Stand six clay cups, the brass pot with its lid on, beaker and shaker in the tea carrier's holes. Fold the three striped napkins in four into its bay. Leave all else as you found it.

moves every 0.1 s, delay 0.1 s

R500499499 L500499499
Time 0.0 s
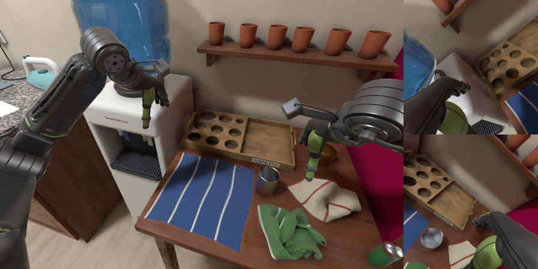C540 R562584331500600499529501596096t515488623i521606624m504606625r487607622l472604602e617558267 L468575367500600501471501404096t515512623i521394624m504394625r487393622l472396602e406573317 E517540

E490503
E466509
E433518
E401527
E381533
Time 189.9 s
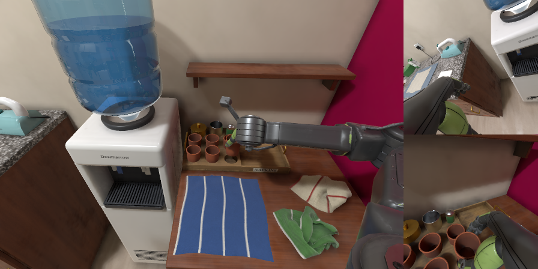C538 R529610380465585539574500567046t515515624i524577625m506575625r490543556l478542551e599564320 L390575288500600501547501412096t515512623i521394624m504394625r487393622l472396602e371570211 E472538

R500508499
R500504499
hold
hold
hold
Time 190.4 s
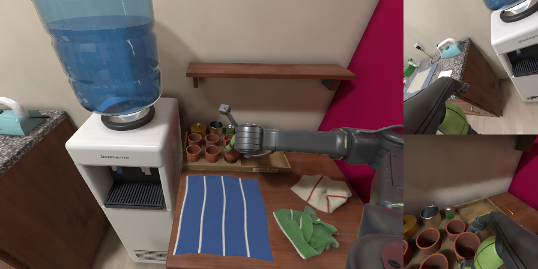C538 R528614380465585539574500567046t515515624i524577625m506575625r490543556l478542551e598565320 L390575288500600501547501412096t515512623i521394624m504394625r487393622l472396602e371570211 E472538

hold
hold
R501499500
hold
R501499499
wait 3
R500500499
R500501499
R500503499
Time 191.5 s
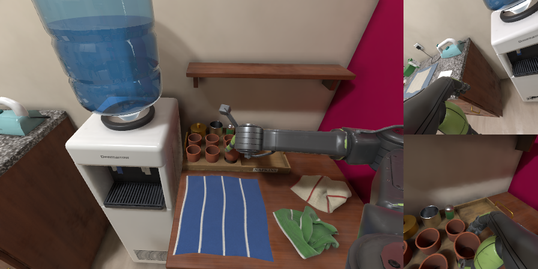C538 R529614380465585539574500567046t515515624i524577625m506575625r490543556l478542551e599565320 L390575288500600501547501412096t515512623i521394624m504394625r487393622l472396602e371570211 E472538

R500504499
R500504499
R500504499
R500504499
R500505499
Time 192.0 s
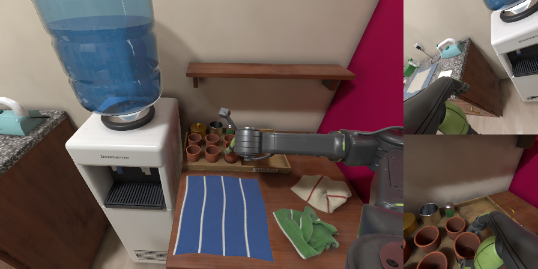C538 R529617380465585539574500567046t515515624i524577625m506575625r490543556l478542551e598566320 L390575288500600501547501412096t515512623i521394624m504394625r487393622l472396602e371570211 E472538

R501505499
R501504500
R501504500
R500504499
R500504499
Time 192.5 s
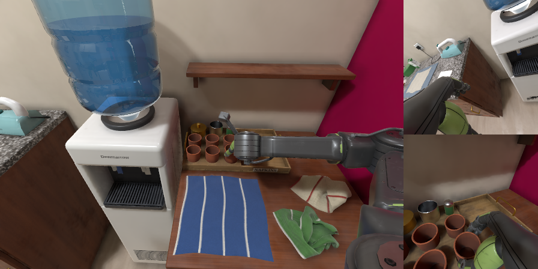C538 R529620380465585539574500567046t515515624i524577625m506575625r490543556l478542551e598567320 L390575288500600501547501412096t515512623i521394624m504394625r487393622l472396602e371570211 E472538

R500504499
R500505499
R500504499
R500503499
R501503499
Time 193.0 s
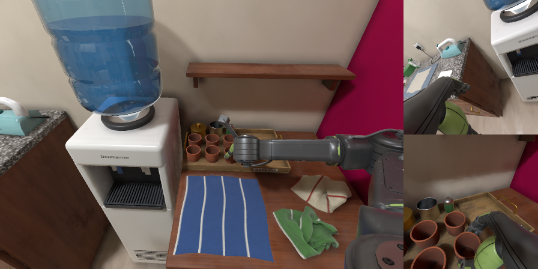C538 R529623380465585539574500567046t515515624i524577625m507575625r490543556l478542551e598568321 L390575288500600501547501412096t515512623i521394624m504394625r487393622l472396602e371570211 E472538

hold
R500499499
hold
R500499500500500500500
hold
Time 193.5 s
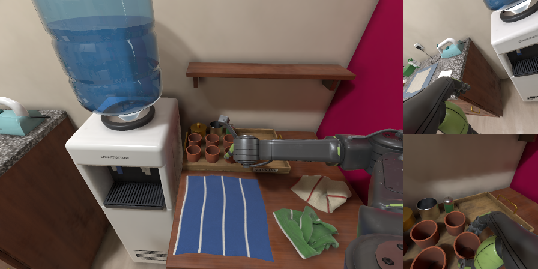C538 R528622380465585539574500567046t515515624i524577625m507575625r490543556l478542551e598568320 L390575288500600501547501412096t515512623i521394624m504394625r487393622l472396602e371570211 E472538

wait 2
Rt500510499i500495499m499495498
Rt500501500i500499500m500499500
Rt500498500i500502500m500502500
Rt500497500i500504500m500504500
Rt500494500i500507500m500509500r500499502l500499501
Rr500498504l500498504
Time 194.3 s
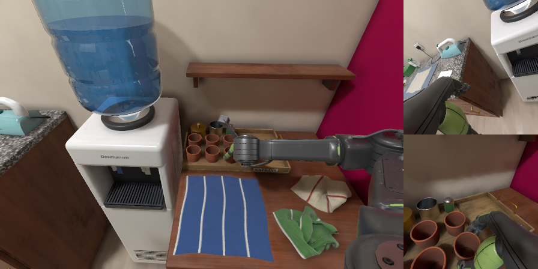C538 R529623380465585539574500567055t515511624i524581625m506580625r490543556l478542551e598568320 L390575288500600501547501412096t515512623i521394624m504394625r487393622l472396602e371570211 E472538

Rt500498500r500497505l501497504
Rm500501500r500499506l501499505
hold
Rt500501500r500501503l500500503
Rr500500502
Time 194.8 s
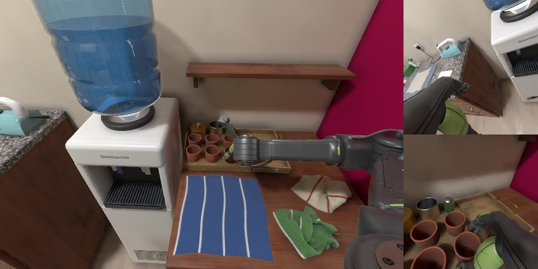C538 R529623380465585539574500567061t515509624i524585625m506585625r490541564l478539558e598568320 L390575288500600501547501412096t515512623i521394624m504394625r487393622l472396602e371570211 E472538

Rr500500502l500500502
hold
Rr500499501l501500501
R500497498
R500493498t500499500i500501500m500501500
R500489499
R500485498500499500500i500501500
R500482497500497499500t500499500m500501500
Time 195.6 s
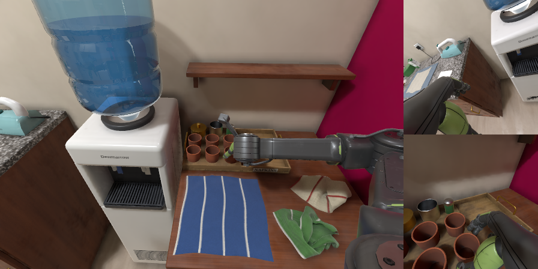C538 R528620380465585539574500567062t515508624i524585625m506585625r490540566l479539560e598567320 L390575288500600501547501412096t515512623i521394624m504394625r487393622l472396602e371570211 E472538

R501480495500495498500
R501480493499492498500
R502481492498488497500t500504500i500499500m500498500
R502483491498486496500t500509500i499496500m500496499r500501499l500500498
R503484490498485496500t500503500i500499500m500499500r500501500l501500500
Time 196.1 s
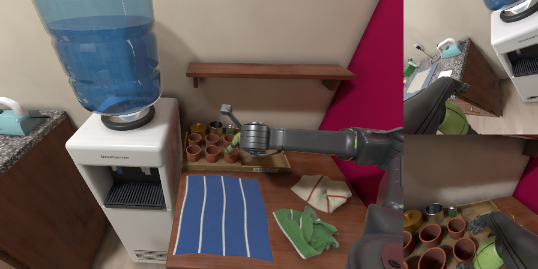C538 R529610377463587532563498577060t515510624i524585625m506585625r490540566l479539559e603562316 L390575288500600501547501412096t515512623i521394624m504394625r487393622l472396602e371570211 E472538

R503484489498484496500t500499500i500499500m500499500r500500501l500500501
R503483489498484496500i500499500m500499500l500500501
R502484489498484496500t500499500
R502484489498484496500t500503500
R502484489498484496500t500509500i500497500m500497500r500500498l500500499
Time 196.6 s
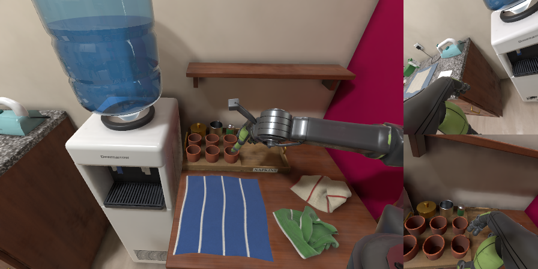C538 R530602371463591518538498592056t515511624i524583625m506583625r490540566l479539560e610558308 L390575288500600501547501412096t515512623i521394624m504394625r487393622l472396602e371570211 E472538

R501485490498485497500t500502500i500499500m500499500r500500499l501500500
R501486491498487497500t500498500i500499500m500499500r500500501
R501489493498489497500t500497500r500500501
R501492495499492498500t500498500i500499500m500499500
R501495497
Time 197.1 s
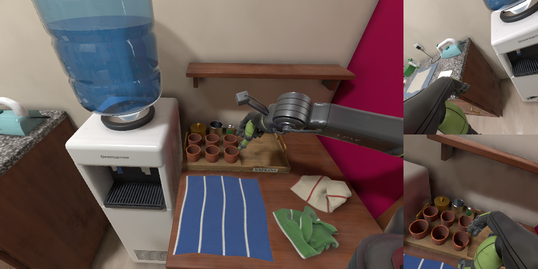C538 R531595366466594505514500599052t515514624i524581625m506581625r490540566l479539560e613556304 L390575288500600501547501412096t515512623i521394624m504394625r487393622l472396602e371570211 E472538

R501498498500499499500
R500499499
R500499499500500500500
hold
R499499499
R497499500 B500500499
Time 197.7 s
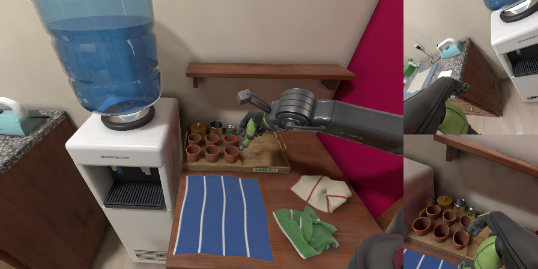C538 R531595366466594505512500599052t515513624i523580625m506580625r490540566l479539560e613556304 L390575288500600501547501412096t515512623i521394624m504394625r487393622l472396602e371570211 E472538

R495499500500499500500 B500499497
R494499500 B499498495
R492499501500498500500 B499498493
R490499501500498500500 B498498491
R487499501500498500500 B498497490
